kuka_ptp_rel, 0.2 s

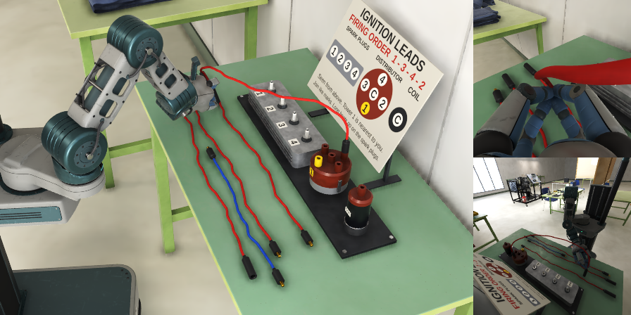R joints 31 -69 38 124 -34 -38 100, 518 351 91, 37 83 -42, 53 -56 -64, 0, tips 0 -8 158, 12 0 159, 0 9 152, -10 0 153. Torso joints 533. Base. Camera 477 -1246 1204, 6 75 -65, 100 -8 0

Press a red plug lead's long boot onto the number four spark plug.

PTP_REL {A1 -0.01, A2 0.02, A3 0.09, A4 -0.04, A5 -0.03, A6 -0.04, A7 -0.04}
GRIP(11.3)
SET_thumb({thumb_x 0.0, thumb_y -18.9, thumb_z 7.3})
SET_index({index_x 25.0, index_y 0.0, index_z 11.9})
SET_middle({middle_x 0.0, middle_y 15.0, middle_z 8.9})
SET_ring({ring_x -17.4, ring_y 0.0, ring_z 9.7})
